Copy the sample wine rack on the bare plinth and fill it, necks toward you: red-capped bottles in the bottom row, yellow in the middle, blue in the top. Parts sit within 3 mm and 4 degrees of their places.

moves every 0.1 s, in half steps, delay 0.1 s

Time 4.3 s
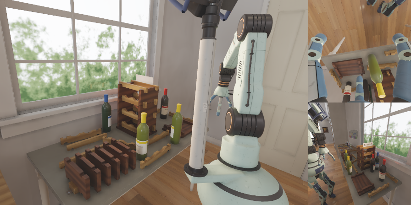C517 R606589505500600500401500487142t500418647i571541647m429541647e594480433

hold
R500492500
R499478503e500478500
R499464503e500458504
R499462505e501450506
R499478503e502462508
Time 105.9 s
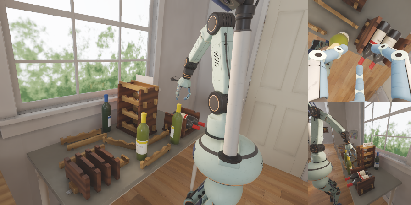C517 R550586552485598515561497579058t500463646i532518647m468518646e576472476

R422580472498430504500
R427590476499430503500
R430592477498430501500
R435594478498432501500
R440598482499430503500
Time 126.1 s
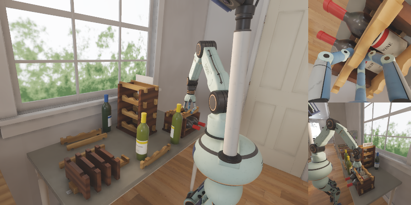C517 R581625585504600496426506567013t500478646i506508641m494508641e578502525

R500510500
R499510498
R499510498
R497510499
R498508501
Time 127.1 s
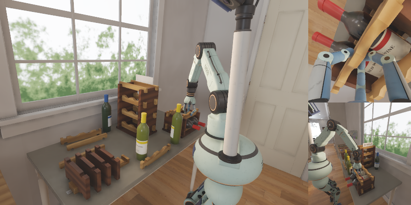C517 R580629584503600496426505567013t500478646i506508641m494508641e578504527

R500500500
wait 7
Rt500513494i493492495m507492495
Rt500505498i498497498m502497498
Rt500499500i502501500m498501500
Rt500497500i503502500m497502500
Rt500496500i504502500m496502500
hold
Rt500499500i503501501m497501501
Rt500501500i508502503m492502503
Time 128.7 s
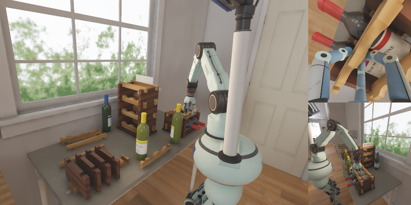C517 R580629584503600496426505567022t500473646i510511641m490511641e578504527

R499496498t500496500i514505504m486505504
R492472495i513504504m487504504
R484444489500496500500t500496501i510503503m490503503
R462426472502488499500
R441422452500480500500t500499500
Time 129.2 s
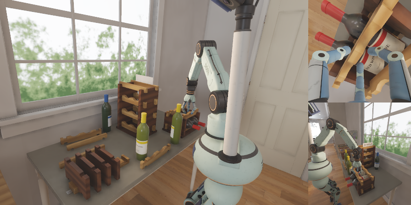C517 R579623583503600496425505566043t500469646i525515646m476515646e578500523

R424426440500476500500
R420432436500474500500m499500500
R418436433498474501500
R419440435498474501500
R416440434498474501500
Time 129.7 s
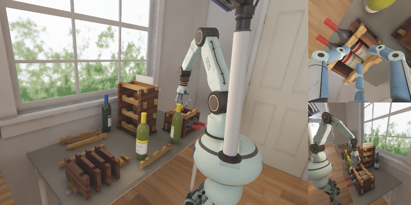C517 R559603567504600499413504548047t500468646i527516647m473516647e570485503

R415440432498474501500
R414444431498474501500
R415448430498474501500
R414450428499474503500
R413454426498474504500
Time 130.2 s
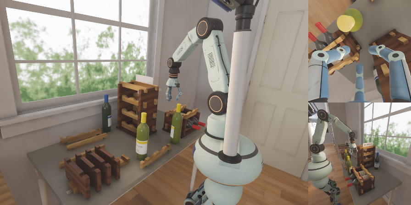C517 R536587548504600500403504525047t500468646i527516647m473516647e567476485

R413460422497474502500
R412464420498472501500
R412472420498474501500
R412480415498474501500
R412492413499474503500
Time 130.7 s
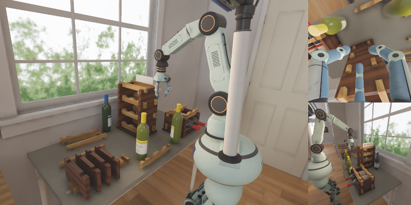C517 R512577527503600501400503501047t500468646i527516647m473516647e566474473

R416504411498474504500
R419518411497474502500
R419530411498474501500
R420540413499474503500
R421548412498472504500
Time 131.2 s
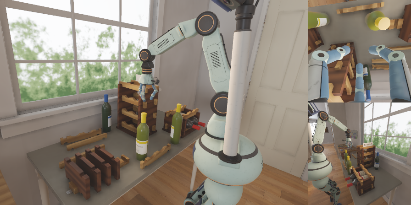C517 R490579503503600501403503476047t500468646i527516647m473516647e558475470

R427554413497472502500
R429560417498474501500
R431566420499474503500
R433570419498474504500
R433572419498474504500
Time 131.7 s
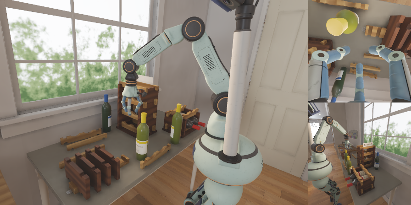C517 R470594479502600501412502453047t500468646i527516647m473516647e540483466

R435572420498474501500
R435572420498474501500
R434574421499474503500
R439574427498476504500
R447574436498478504500
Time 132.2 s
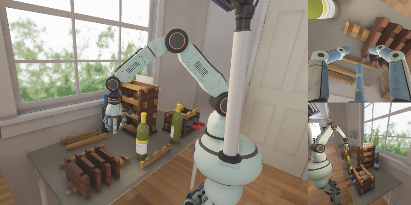C517 R452613457501600501426501432047t500468646i527516647m473516647e521498458

R463566454499486503500
R481554476
R493532492498498501500
hold
hold
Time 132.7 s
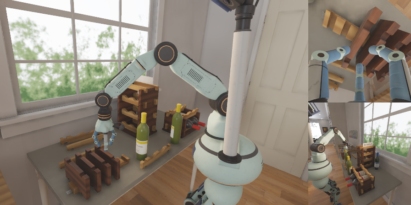C517 R444628447500600500434500425047t500468646i527516647m473516647e511511453

hold
R500522500
R500544500
R498552501
R498546501t500504500i496497500m504498500
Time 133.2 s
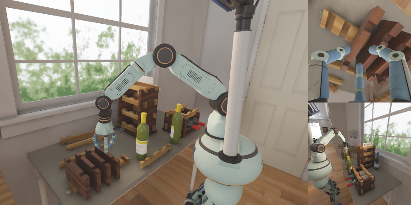C517 R444633447500600500434500425047t500468646i527516647m473516647e509513453

R500540500
R503534501t500504500m504498500
R500520500i496498499m503498499
Rt500507498i490495496m510494496
Rt500502500i496498499m504498499
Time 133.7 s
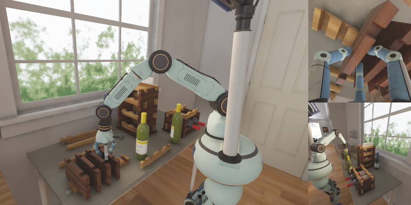C517 R444643447500600500434500425037t500473646i523513647m477513646e506520453

Rt500505498i493496497m507496497
R500500500t500511496i488493494m512493494
Rt500517492i480488488m519489489
Ri485490491m515490492
Rt500519492i490489494m509490495
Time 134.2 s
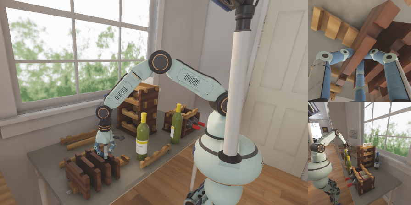C517 R444643447500600500434500425016t500477645i509508641m490508641e506520453

Ri494489496m505490496
Rt500519491i495489495
Rt500519491i495488495m505488495
hold
R500496500i496487495m504487495
R500472500
R501440502
R513410511501500502500t500519491i497486495m503487495
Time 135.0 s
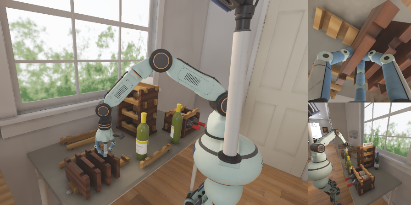C517 R444639447500600500434500425013t500477646i507507642m493507642e507518453

R528392523
R537386531
R544390534500498500500t500520490i498486495m502487496
R549394536
R554394540502498499500i499486496m501487496
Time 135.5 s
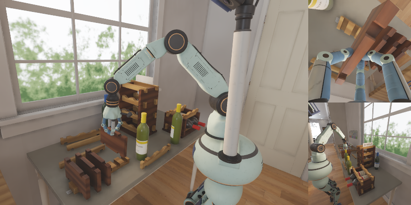C517 R453610455498600500435499424013t500477646i507507642m492507642e521498457

R556396539501498497500
R556394539
R556398539501498497500i500486496m500487497
R557398540
R560400541501498497500t500521489i501486496m499487496
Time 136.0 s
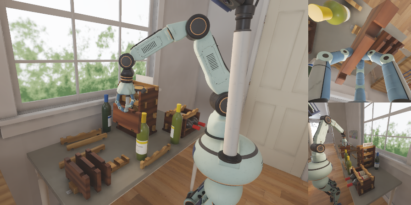C517 R468581465498600500436499423013t500476646i507506642m492506642e544480461

R564404543
R568418555
R574434568501498497500
R577452582
R579466588
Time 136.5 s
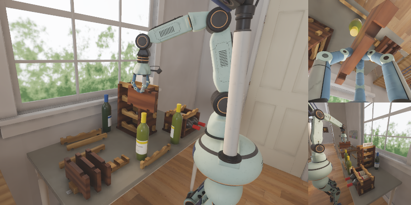C517 R487559481499600500437499422013t500476646i507506642m492506642e567472462

R579476592501500497500
R580482594501498497500
R580490594
R580496594502500496500
R578502595t500522489i502487497m499487497
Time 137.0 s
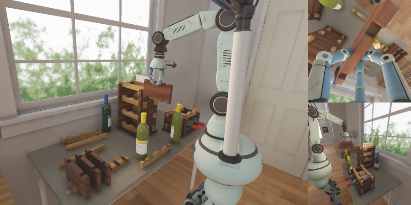C517 R509555506499600500438499421013t500476646i507506642m492506642e579469460

R577504596
R577508596502500496500
R578512598
R577514601
R576514599
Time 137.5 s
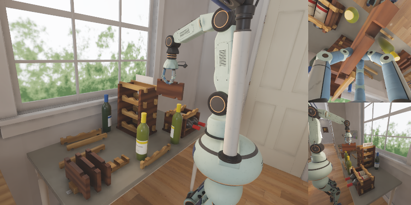C517 R530557532501600500438500422013t500476646i507506642m492506642e578470463

R575514597502500496500
R576516599
R574520600
R574522600503500498500
R574528600
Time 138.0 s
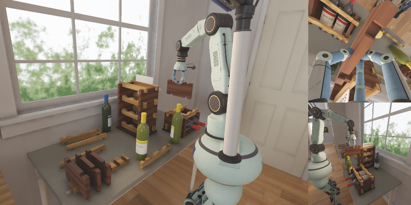C517 R551562559502600500438501421014t500476646i507506642m492506642e574473478

R573534598
R568540597502502496500
R564548595
R563554593
R564558595504502500500
